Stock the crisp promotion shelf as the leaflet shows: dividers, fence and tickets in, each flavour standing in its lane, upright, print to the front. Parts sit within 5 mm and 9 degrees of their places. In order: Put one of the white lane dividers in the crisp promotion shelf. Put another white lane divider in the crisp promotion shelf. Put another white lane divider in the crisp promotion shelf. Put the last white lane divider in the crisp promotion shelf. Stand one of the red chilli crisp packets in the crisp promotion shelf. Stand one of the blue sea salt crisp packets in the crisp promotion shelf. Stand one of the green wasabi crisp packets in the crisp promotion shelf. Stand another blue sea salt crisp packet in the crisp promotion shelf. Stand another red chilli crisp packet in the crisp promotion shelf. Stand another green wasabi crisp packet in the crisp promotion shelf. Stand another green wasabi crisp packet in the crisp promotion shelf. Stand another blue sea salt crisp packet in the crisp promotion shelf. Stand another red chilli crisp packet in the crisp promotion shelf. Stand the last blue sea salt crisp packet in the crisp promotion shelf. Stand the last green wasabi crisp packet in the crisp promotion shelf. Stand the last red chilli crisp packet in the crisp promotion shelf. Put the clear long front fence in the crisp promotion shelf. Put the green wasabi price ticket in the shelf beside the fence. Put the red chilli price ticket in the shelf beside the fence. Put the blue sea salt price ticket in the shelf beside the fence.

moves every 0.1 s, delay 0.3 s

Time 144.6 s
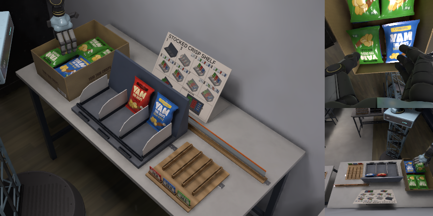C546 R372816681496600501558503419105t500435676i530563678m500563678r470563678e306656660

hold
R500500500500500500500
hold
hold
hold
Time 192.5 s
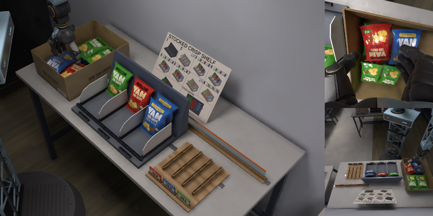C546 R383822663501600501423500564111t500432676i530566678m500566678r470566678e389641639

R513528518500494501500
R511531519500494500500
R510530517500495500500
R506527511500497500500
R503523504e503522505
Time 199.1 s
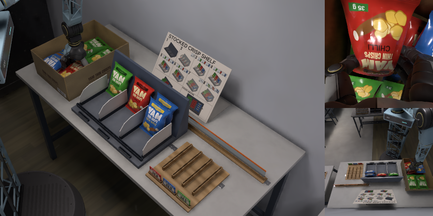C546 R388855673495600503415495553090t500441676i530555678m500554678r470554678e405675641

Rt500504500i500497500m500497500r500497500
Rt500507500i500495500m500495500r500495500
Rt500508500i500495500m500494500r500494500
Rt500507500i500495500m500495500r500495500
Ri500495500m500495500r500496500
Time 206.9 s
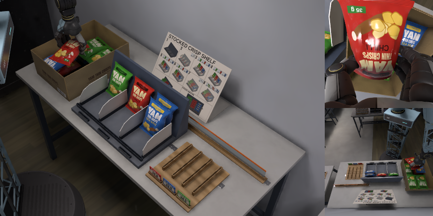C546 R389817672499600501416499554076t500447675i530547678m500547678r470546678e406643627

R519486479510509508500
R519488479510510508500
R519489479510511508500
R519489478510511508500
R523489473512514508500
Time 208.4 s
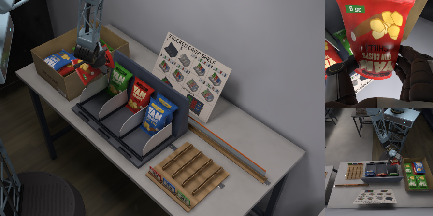C546 R431799624508568573449440562076t500447675i530547678m500547678r470546678e439637562

R536520464504507469500
R535524467502507470500
R530526474501506474500
R523526483500505481500
R517529493500503488500e505547491
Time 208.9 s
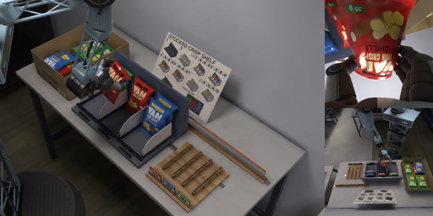C546 R452805603548543576429469563076t500447675i530547678m500547678r470546678e450662550

R512536502500502494500e503544498
R509536505e502538503
R506527506
R503516504
R500509502
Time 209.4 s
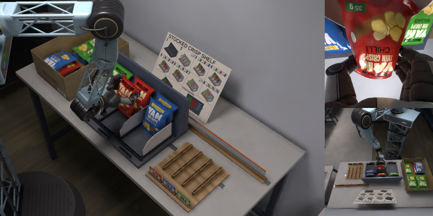C546 R463822597562528573427487567076t500447675i530547678m500547678r470546678e454690545

R500503501
hold
hold
hold
hold
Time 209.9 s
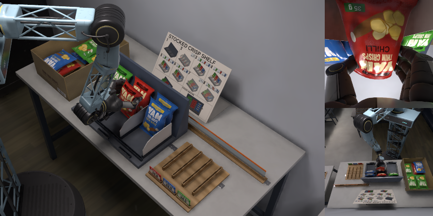C546 R464828598562528573427487567076t500447675i530547678m500547678r470546678e454698546

hold
hold
hold
hold
hold
hold
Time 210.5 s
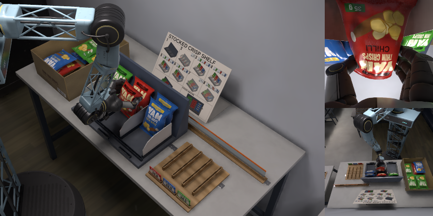C546 R464828598562528573427487567076t500447675i530547678m500547678r470546678e454698546

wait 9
R501501500
R504506502
R507512504499500500500
R507514505
R505514504
R503509502
Rr500500501
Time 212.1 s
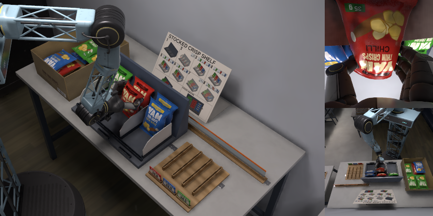C546 R466831600562529573427488567076t500447675i530547678m500547678r470546678e454700547

Rt500499500i500502500m500503500r500503500
R500500500t500494500i500508500m500508500r500509500
Rt500492501i500511500m500512500r500512500
Rt500492501i500510500m500510500r500511500
Rt500494500i500507500r500506500
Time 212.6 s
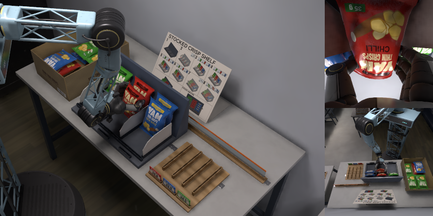C546 R467835600562529573427488567079t500446675i530549678m500548678r470548678e454704548

Rt500496500i500503500
Rt500499500
Rt500499500m500501500r500501500
R499498499t500498500i500502500m500503500r500503500
R499497499t500499500i500501500m500502500r500502500
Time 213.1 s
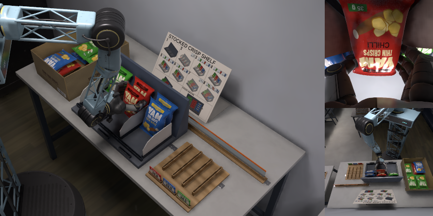C546 R468835600562529573427488567099t500437676i530560678m500559678r470560678e454704548

R499497499t500496500i500504500m500505500r500504500
R499498499t500499500i500502500m500502500r500501500
R499497499t500496500i500505500m500504500r500504500
R499496499t500499500i500501500m500501500r500501500
R499497499t500496500i500504500m500504500r500504500
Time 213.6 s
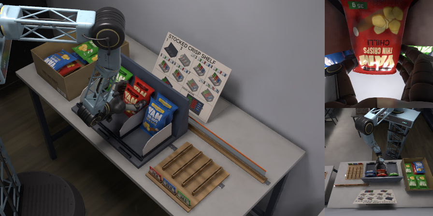C546 R467834600562529573427488567105t500435676i530563678m500563678r470563678e454703548

Rt500493500i500506500m500506500r500506500
Ri500506500m500506500r500506500
Rm500504500
hold
hold
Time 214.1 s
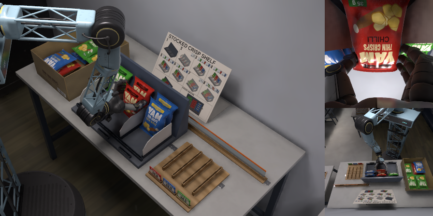C546 R467833600562529573427488567115t500430676i530569679m500568678r470569679e454702547

hold
Rt500498500i500502500m500501500r500502500
R500499499t500495500i500505500m500505500r500505500
R499499499t500494500i500506500m500506500r500506500
hold
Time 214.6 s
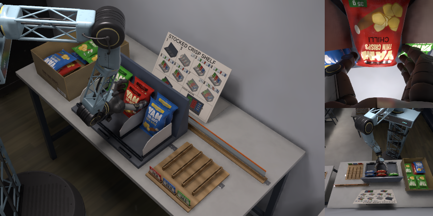C546 R467833600562529573427488567120t500427676i530571679m500571678r470571679e454702547

Ri500502499
hold
hold
hold
R495496494
R489491487
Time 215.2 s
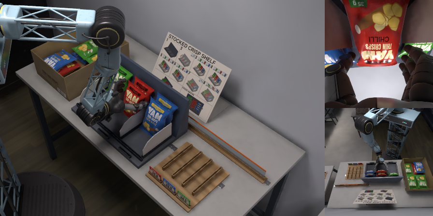C546 R467832599562529573427488567132t500421676i530576678m500576678r470577679e454701547

R484485482
R480482482499499501500
R478483493499499504500
R478483508498500508500t500503500i500498501m500499500
R473481524496500513500t500507500i500494501m500496500r500496500e498462516
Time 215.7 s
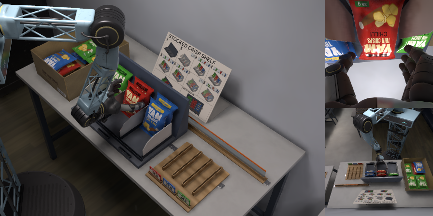C546 R461828594562530572427488567133t500421676i530577678m500577678r470577679e454699545

R468479535494499518500t500510499i500491500m500492499r500493499
R467479543493499520500t500510500i500489500m500490500r500490500
R469481549493499521500t500502500i500501500m500501500r500501500
R471485554492498521500t500500501i500501500m500500501r500500501
R474489556492498521500t500495500i500499500m500498500r500499500
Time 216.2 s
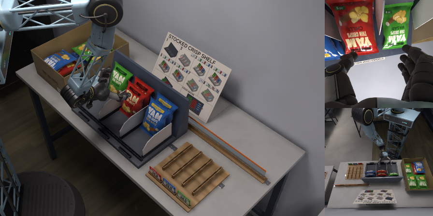C546 R446818603553548570431476568119t500429676i530570678m500570678r470571678e453681551

R476492558492499520500t500500499e477456538
R478494559492500518500t500504499i500496499r500497499e477464536
R479497559491501518500t500506500i500497500m500497500r500497500
R480499559491501517500t500504500m500497500r500496500
R480501559490501516500t500500501i500499500m500499500r500499500
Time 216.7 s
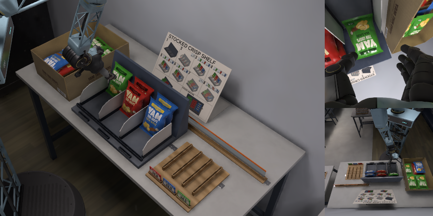C546 R431812634529573562442462572115t500428676i530567678m500567678r470568679e443654574

R481503558489501514500t500503501i500497500m500498500r500498500
R482504554489497510500t500501500i500499500m500499500e474495543
R483504550489492506500i500499500r500499500e471498544
R484504544489490503500t500504500i500498500m500497500r500497500e465498548
R485505539490490500500t500500499i500501500m500499500r500500499
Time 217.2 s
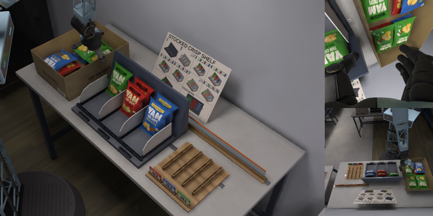C546 R420813666507588547455461580108t500433676i530563678m500564678r470565678e429643597

R486505537491489498500m500501500r500500499
R486506537490489498500t500499500m500501500r500501500
R485506539489490498500e457510544
R484507541489491497500e462516539
R483508542488493497500e462521538
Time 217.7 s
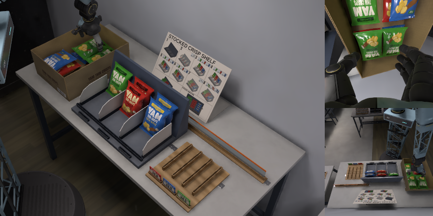C546 R412816689497595530441474577106t500434676i530563678m500563678r470564678e411643622

R483509545487497497500e457527540
R484508540489500497500e460528535
R487506528492502497500e471522524
R494503515495502498500e483514513
R498501506
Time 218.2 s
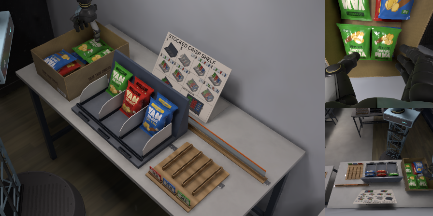C546 R403820712498600507431494573106t500434676i530564678m500564678r470564678e390653644

hold
hold
R500500500
hold
hold
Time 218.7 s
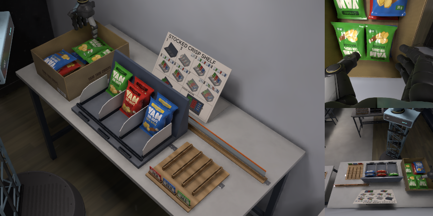C546 R400822718500600500433500574106t500434676i530564678m500564678r470564678e382660651

hold
R504506501t500499500i500501500m500501500
R509513504501501501500
R516522508503502502500
R521528511504502503500
R521531510504501503500
R519531509504501502500
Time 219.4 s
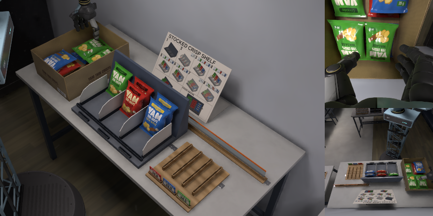C546 R403826720500600502434499575107t500434676i530564678m500564678r470564678e383664652

R511527507
R503523504
R499519501501500500500
R499515500
R500508500
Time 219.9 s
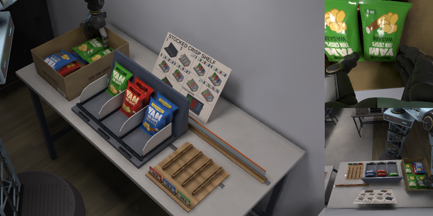C546 R411840725496600506435492576108t500433676i530564678m500564678r470564678e393683650

Rt500498500i500502500m500502500r500502500
R500500499t500496500i500503500m500503500r500503500
R502499498t500498500i500501500m500501500r500501500
R503500497t500495499i500504500m500504500r500504500
R502500497t500497499i500501500m500501500r500501500
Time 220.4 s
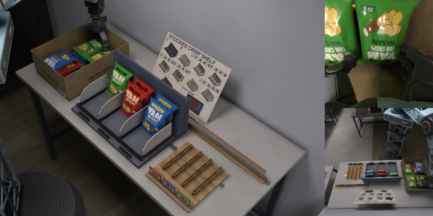C546 R411847725496600507435492576108t500433676i530565678m500565678r470565678e393689651

R502500497t500493499i500504500m500504500r500504500
R502500497t500496500i500501500m500501500r500501500
R502500497499501500500t500493500i500504500m500504500r500504500
R502500497t500497500i500501500m500501500r500501500
R502500497t500494500i500504500m500504500r500504500
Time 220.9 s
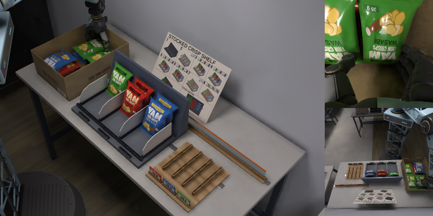C546 R412847724496600507435492576118t500428675i530569678m500569678r470569678e394688650

R502500497500500499500t500498500i500501500m500501500r500501500
R502500497t500495499i500504500m500505500r500505500
R501500497t500492499i500506500m500507500r500507500
Rt500488499i500508500m500508500r500509500
Rt500494500i500500499m500500499r500501500
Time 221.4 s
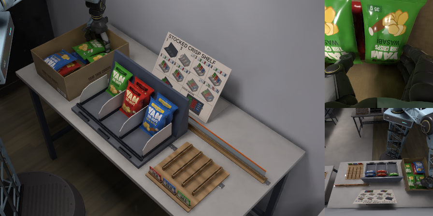C546 R413847723497600506436493576126t500423676i530573678m500572678r470572678e394688650

R500498500498500498500t500495500i500501500m500501500r500501500
R499496501496500497500t500499500i500499500m500500499r500499500
R498495502495499496500i500501500m500501500
R498496502495500496500t500503500i500498500m500498500r500499500
R496498504t500503501i500499500m500499500r500501500
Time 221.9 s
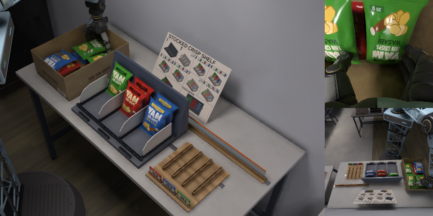C546 R414846722499600504436496576141t500414675i530578678m500578678r470578678e393687651

R493500505500500500500t500507501i500498500m500497500r500499500
R492501506502499501500t500503500m500499500
R492501507502500501500t500505500i500495500m500496500r500496500
R492501506502500501500t500504500i500495500m500495500r500496500
R493501506502500502500t500504500i500495500m500495500r500496500
